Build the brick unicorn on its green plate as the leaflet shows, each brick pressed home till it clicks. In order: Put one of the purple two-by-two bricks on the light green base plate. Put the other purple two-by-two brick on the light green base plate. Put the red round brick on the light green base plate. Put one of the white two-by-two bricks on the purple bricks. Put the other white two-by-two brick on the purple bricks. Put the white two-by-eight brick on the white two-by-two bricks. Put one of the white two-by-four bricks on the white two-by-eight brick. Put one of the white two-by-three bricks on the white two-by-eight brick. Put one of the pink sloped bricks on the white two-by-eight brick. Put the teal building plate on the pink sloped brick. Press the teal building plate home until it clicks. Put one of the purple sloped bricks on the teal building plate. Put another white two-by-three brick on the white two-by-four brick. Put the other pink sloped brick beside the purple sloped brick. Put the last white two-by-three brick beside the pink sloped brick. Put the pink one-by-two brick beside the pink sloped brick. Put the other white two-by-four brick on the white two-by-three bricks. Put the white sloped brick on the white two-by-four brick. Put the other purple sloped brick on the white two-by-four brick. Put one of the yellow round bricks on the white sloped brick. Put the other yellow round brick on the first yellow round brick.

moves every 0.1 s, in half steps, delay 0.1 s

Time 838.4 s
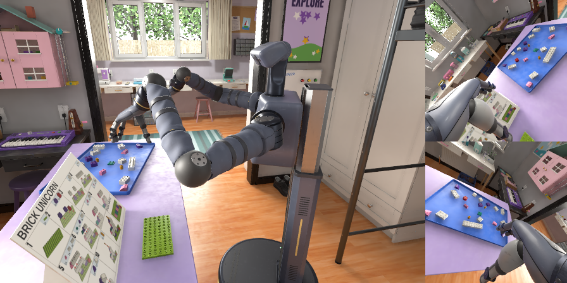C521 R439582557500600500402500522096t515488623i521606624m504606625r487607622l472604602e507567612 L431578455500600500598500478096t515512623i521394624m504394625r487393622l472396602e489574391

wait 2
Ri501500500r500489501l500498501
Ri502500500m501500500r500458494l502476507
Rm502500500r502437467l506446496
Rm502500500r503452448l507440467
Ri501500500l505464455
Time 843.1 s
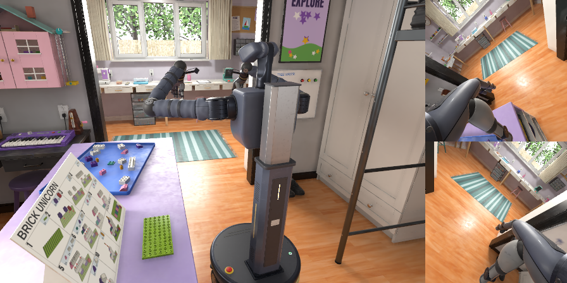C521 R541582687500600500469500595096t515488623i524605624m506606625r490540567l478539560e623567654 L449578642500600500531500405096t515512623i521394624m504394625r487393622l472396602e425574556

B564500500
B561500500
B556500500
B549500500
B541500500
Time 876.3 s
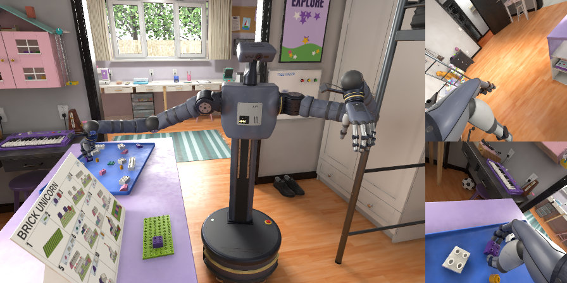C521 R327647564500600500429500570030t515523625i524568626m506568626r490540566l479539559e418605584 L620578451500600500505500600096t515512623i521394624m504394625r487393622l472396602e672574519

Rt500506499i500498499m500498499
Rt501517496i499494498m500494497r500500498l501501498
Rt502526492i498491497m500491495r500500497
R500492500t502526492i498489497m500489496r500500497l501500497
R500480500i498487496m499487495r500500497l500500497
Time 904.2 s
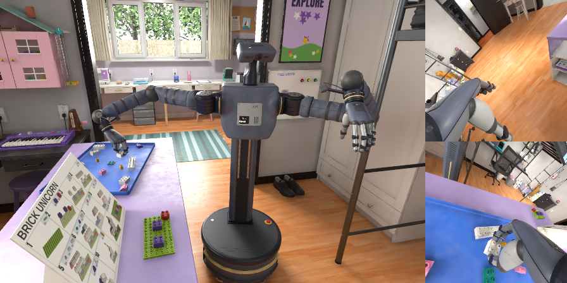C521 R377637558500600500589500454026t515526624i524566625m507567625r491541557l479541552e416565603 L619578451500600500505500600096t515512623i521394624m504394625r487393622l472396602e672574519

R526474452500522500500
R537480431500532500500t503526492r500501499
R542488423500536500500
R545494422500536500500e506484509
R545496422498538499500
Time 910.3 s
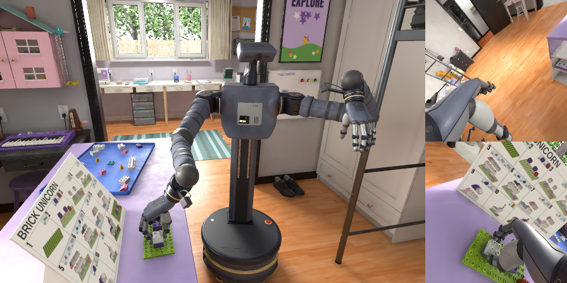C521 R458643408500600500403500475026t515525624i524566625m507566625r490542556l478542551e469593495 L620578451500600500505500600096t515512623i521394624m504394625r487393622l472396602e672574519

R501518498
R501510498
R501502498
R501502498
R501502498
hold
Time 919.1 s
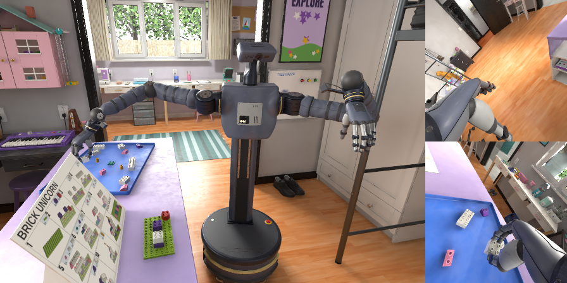C521 R344631528499600500431500428026t515526624i524567625m506567625r490543555l478542551e415557598 L620578451500600500505500600096t515512623i521394624m504394625r487393622l472396602e672574519

R578494429498506499500
R578494429498506499500
R578494429498506499500
R578494429498506499500
R577494431500508500500
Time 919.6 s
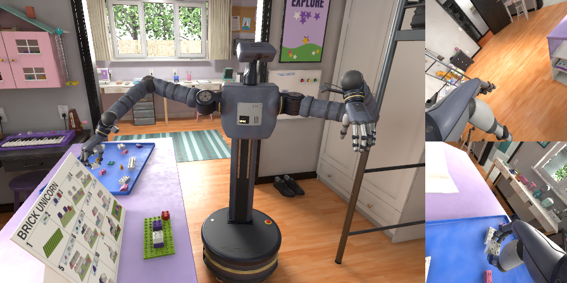C521 R366630508499600500427499432026t515526624i524567625m506567625r490543555l478542551e414551593 L620578451500600500505500600096t515512623i521394624m504394625r487393622l472396602e672574519

R577494431500508500500
R578496429500508500500
R578496429499510497500
R577496428499510497500
R578498429500510500500
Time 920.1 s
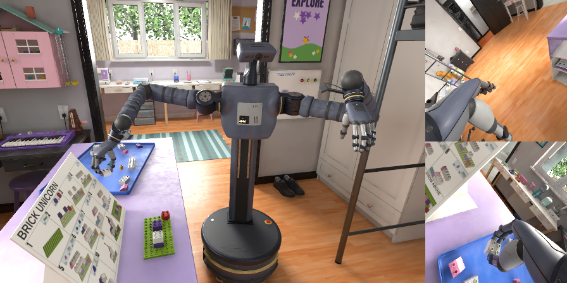C521 R387628488500600499422499438026t515526624i524567625m506567625r490543555l478542551e410559582 L620578451500600500505500600096t515512623i521394624m504394625r487393622l472396602e672574519

R578498429500512500500
R578498429500512500500
R578500429500512500500
R578500429500514500500
R578500429500514500500e530554398
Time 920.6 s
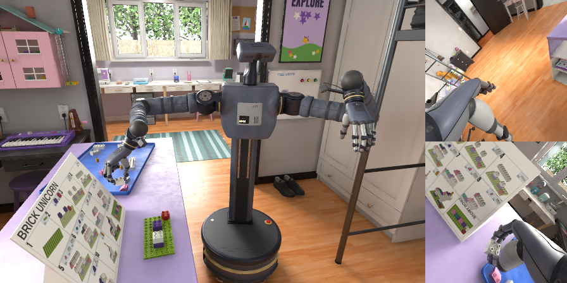C521 R409628468500600499415499447026t515526624i524567625m506567625r490543555l478542551e410578561 L619578451500600500505500600096t515512623i521394624m504394625r487393622l472396602e672574519

R577500431500514500500e538542396
R577498431499516502500e547538397
R578500429499516502500e556532398
R578500429500514500500
R578502429500514500500
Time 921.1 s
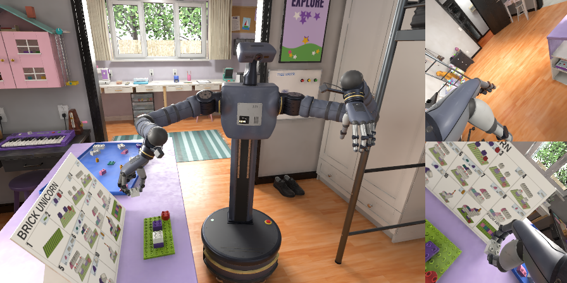C521 R431627448500600499408499461026t515526624i524567625m506567625r490543555l478542551e421590532 L620578451500600500505500600096t515512623i521394624m504394625r487393622l472396602e672574519

R577506431500516500500
R575514434500514500500
R559532448499510502500t504525492i498486496
R539548465499508502500
R517546485
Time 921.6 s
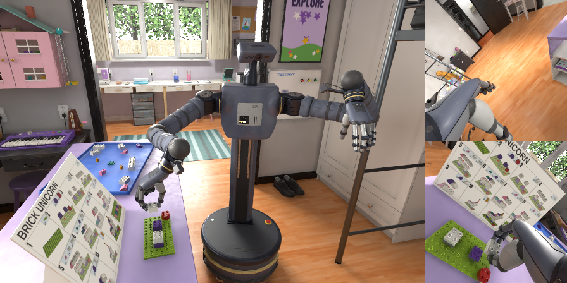C521 R451631430499600499404499473026t516526624i524567625m506567625r490543555l478542551e441595510 L620578451500600500505500600096t515512623i521394624m504394625r487393622l472396602e672574519

R505532496
R500518500
R499512502
hold
R500504500
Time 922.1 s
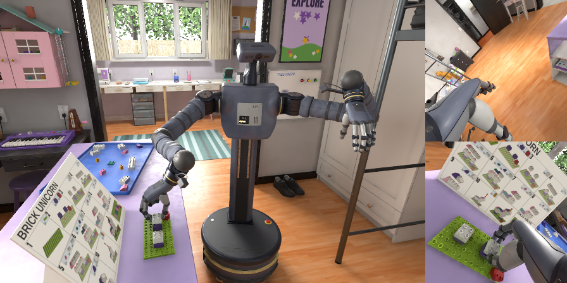C521 R453640428499600499403499475026t517526624i524567625m506567625r490543555l478542551e445598508 L620578451500600500505500600096t515512623i521394624m504394625r487393622l472396602e672574519

Rt501526492m500489496
hold
hold
R499502502500498500500
R499504502501494498500
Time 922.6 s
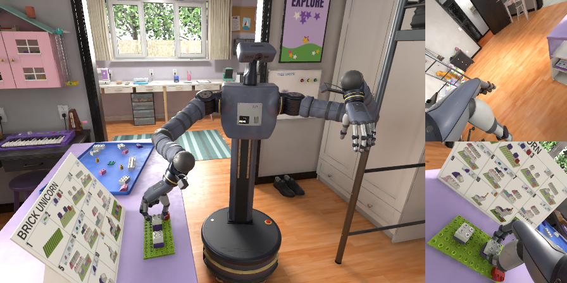C521 R453640428499600499403499475026t516526625i524567625m506567625r490543555l478542551e445598508 L620578451500600500505500600096t515512623i521394624m504394625r487393622l472396602e672574519

R499504502
R500504500
R501504498
hold
R501502498
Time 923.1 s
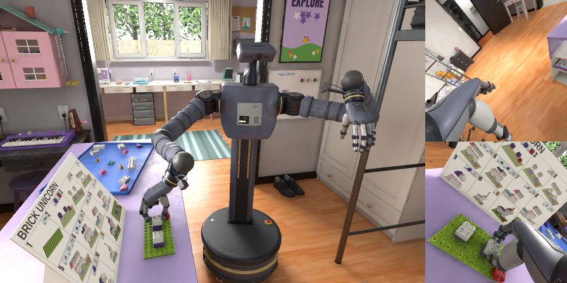C521 R453641428500600499404500472026t516526625i524567625m506567625r490543555l478542551e445599509 L620578451500600500505500600096t515512623i521394624m504394625r487393622l472396602e672574519

R498502499
R496502502
hold
R501504503
hold
R502504501
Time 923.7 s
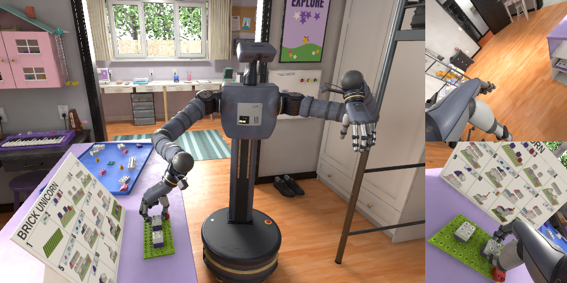C521 R453641428500600499404500472026t516526625i524567625m506567625r490543555l478542551e444599509 L620578451500600500505500600096t515512623i521394624m504394625r487393622l472396602e672574519

R501506498500500500500
R501512498e499498502
R500518500
R500522500
R500524500
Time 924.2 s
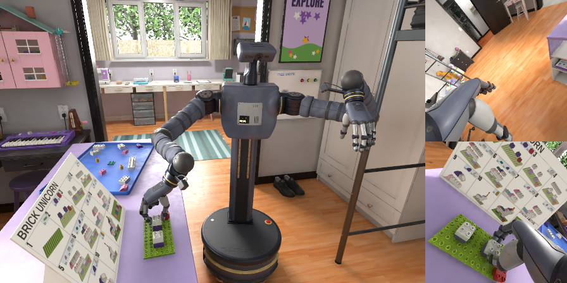C521 R453642428500600499404499472026t516526625i524567625m506567625r490543555l478542551e444598509 L620578451500600500505500600096t515512623i521394624m504394625r487393622l472396602e672574519

R500520500
hold
R501512498
R501504498
R500502500
hold
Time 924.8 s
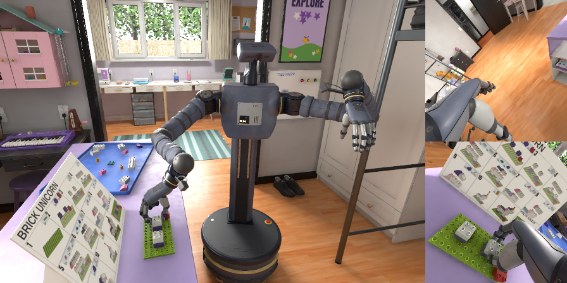C521 R453642428500600499404499472026t516526625i524567625m506567625r490543555l478542551e444599509 L620578451500600500505500600096t515512623i521394624m504394625r487393622l472396602e672574519

hold
Rt502520494i498489497m500491497
R500502500t500507498i499496499m500497499
R500500500t500499500i500501500m500501500
Rt500498500i500502500m500502500
R501498498t500497500i500503500m500503500
R500492500t500496500i500504500m500504500
R500474500t500490500i500510500m500510500r500498504l500498504
R498458503500498500500r500499503l500499503
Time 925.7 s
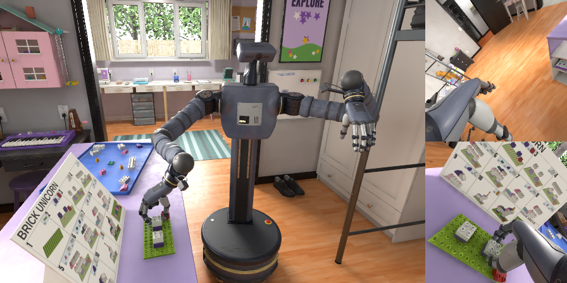C521 R453642428500600499404500472034t516522625i523571625m506571625r490543555l478542551e444598509 L620578451500600500505500600096t515512623i521394624m504394625r487393622l472396602e672574519

R492452521500486500500t499495500r500498506l501498505
R482454539500472500500l500499503
R474468548500466500500r500500502
R472484551500464500500r500500502l500500502
R475494550500462500500r500500502e437482569
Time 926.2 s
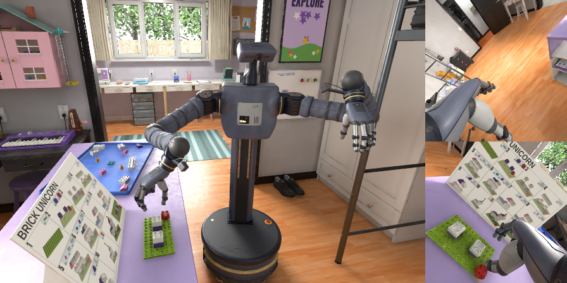C521 R449630435500600499410499456051t515514625i523580625m506579625r490541562l478539556e434595517 L620578451500600500505500600096t515512623i521394624m504394625r487393622l472396602e672574519

R476498549500462500500l501500502
R475498550501464498500r500500502
R474500552501464498500l500500501
R473500549500464500500r500500502l500500501
R473500549500464500500r500499501
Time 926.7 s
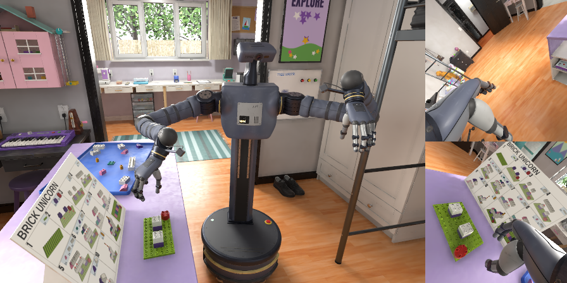C521 R442630449500600499432499427051t515514625i523580625m506580625r490541565l479539559e418589538 L620578451500600500505500600096t515512623i521394624m504394625r487393622l472396602e672574519

R475500550500462500500
R475500550500462500500
R475500550501464498500
R475500550501464498500
R473500549500464500500
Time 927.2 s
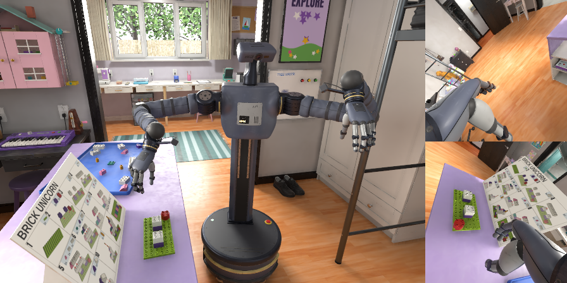C521 R436630463500600499462499407051t515514625i523580625m506580625r490540566l478539559e410578560 L620578451500600500505500600096t515512623i521394624m504394625r487393622l472396602e672574519

R475502550502464501500
R475502550503462499500
R475502550501462498500
R473500549500464500500
R473500549500464500500e509464546
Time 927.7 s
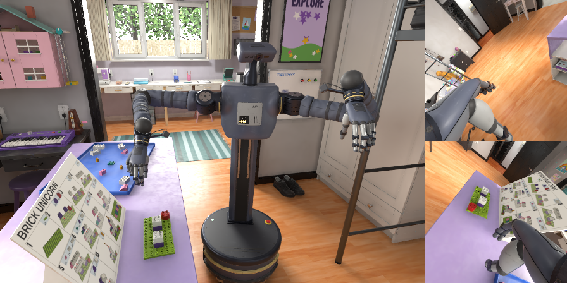C521 R429630476500600500494500400051t515514625i523580625m506580625r490540566l478539559e409564577 L620578451500600500505500600096t515512623i521394624m504394625r487393622l472396602e672574519

R473500549500462500500e509474541
R475500550500462500500
R475502550500462500500
R475502550501462498500
R476500549501462498500
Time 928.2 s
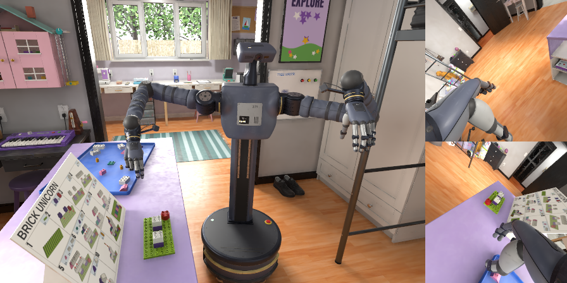C521 R422630491499600499532499405051t515514625i523580625m506580625r490540566l478539559e412557588 L620578451500600500505500600096t515512623i521394624m504394625r487393622l472396602e672574519

R476500549500462500500
R475502550500462500500
R475502550502462501500
R475500550502462501500
R475500550500462500500
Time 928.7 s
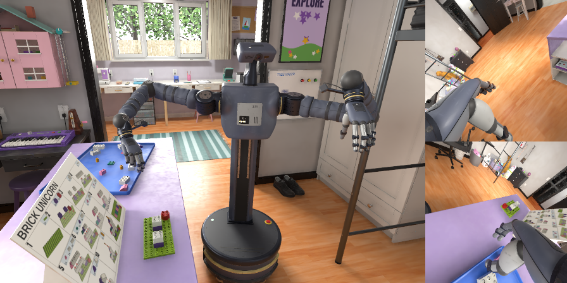C521 R415630505500600499563499423051t515514625i523580625m506580625r490540566l478539559e414558595 L620578451500600500505500600096t515512623i521394624m504394625r487393622l472396602e672574519

R475502550500464500500
R473502549502464501500
R474500548502462501500
R476502549502462501500
R475502550503464499500
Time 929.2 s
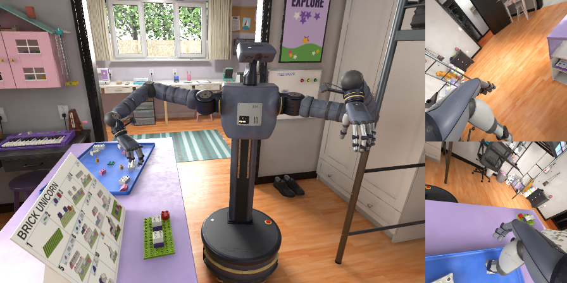C521 R408630519500600499587500450051t515514625i523580625m506580625r490540566l478539559e414558597 L620578451500600500505500600096t515512623i521394624m504394625r487393622l472396602e672574519

R475500550503464499500
R475502550500462500500
R473502549500462500500
R474504548502464501500
R476506549502464501500
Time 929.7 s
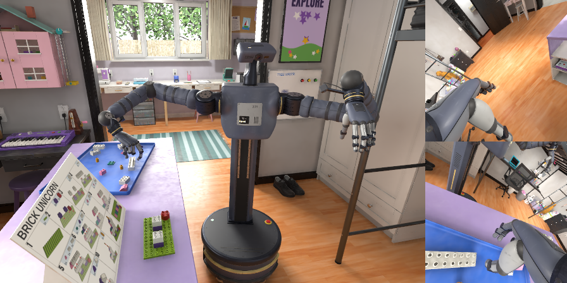C521 R401631533500600499599499484051t515514625i523580625m506580625r490540566l478539559e414559597 L620578451500600500505500600096t515512623i521394624m504394625r487393622l472396602e672574519

R475510550502462501500
R476516549502464501500
R480524542502470501500
R484532532502476501500
R490530520500486500500
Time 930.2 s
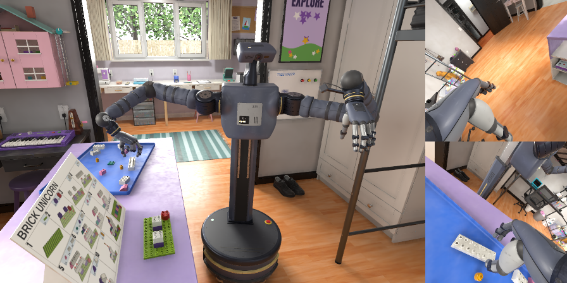C521 R394635546500600499599500517051t515514625i523580625m506580625r490540566l478539559e414559596 L620578451500600500505500600096t515512623i521394624m504394625r487393622l472396602e672574519

R496524507500494500500
R500518500
R500512500
R500506500
hold
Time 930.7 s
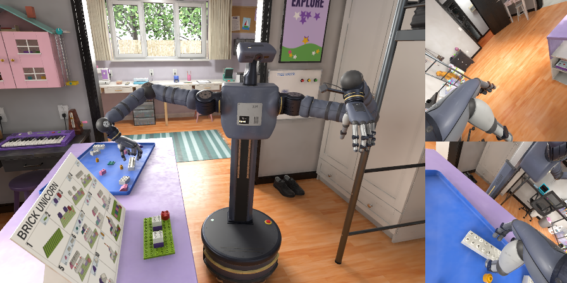C521 R393641549500600500597500524051t515514625i523580625m506580625r490540566l478539559e413560594 L620578451500600500505500600096t515512623i521394624m504394625r487393622l472396602e672574519

hold
R500514500t500504500i500496500m500496500
R498530499t500505500i500495500m500495500
R498530499t500505500i500495500m500495500
R500522500t500505500i500495500m500495500
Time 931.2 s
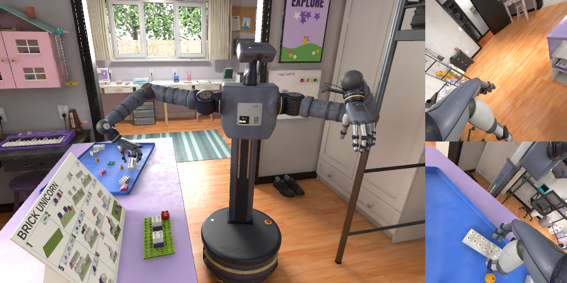C521 R393644549500600500597500524044t515517625i523576626m506576625r490540566l478539559e412561593 L620578451500600500505500600096t515512623i521394624m504394625r487393622l472396602e672574519

R501512503t500505500i500495500m500495500
Rt500505500i500495500m500495500
Rt500505500i500495500m500495500
Rt500505500i500495500m500495500
Rt500501500i500497500m500499500
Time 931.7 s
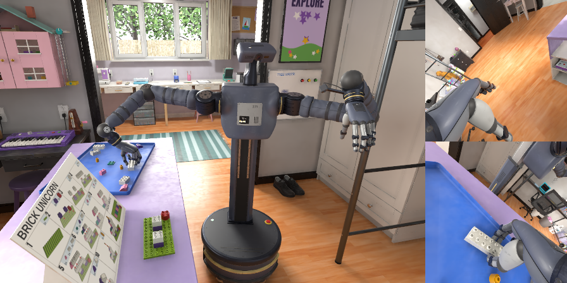C521 R393648549500600500597500524030t515524625i523569626m506569625r490540566l478539559e412562592 L620578451500600500505500600096t515512623i521394624m504394625r487393622l472396602e672574519

Rt501512497i500495498m500495498r500500499l500500499
Rt502524493i499490497m499490496r500500497l501500497
R500498500t503533488i498485495m499486494
R501490498t503531488r500500497l501501497
R501480498t503531488i498484495m500485494r500500497
